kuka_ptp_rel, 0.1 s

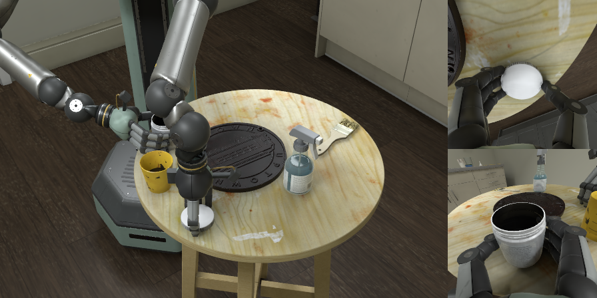R joints 50 24 -86 89 -13 15 137, 472 191 793, 3 98 -21, 100 -3 -1, 60, tips 0 -41 145, 23 33 146, 0 36 147, -23 37 147. L joints 89 9 -147 23 -58 50 -52, 721 320 777, -1 0 -100, 99 13 -1, 67, tips 0 42 145, 23 -37 146, 0 -43 147, -23 -35 146. Torso joints 650. Camera 1511 542 1655, -75 -15 -65, -18 98 -2

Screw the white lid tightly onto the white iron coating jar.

R: GRIP(45.0)
L: GRIP(52.1)
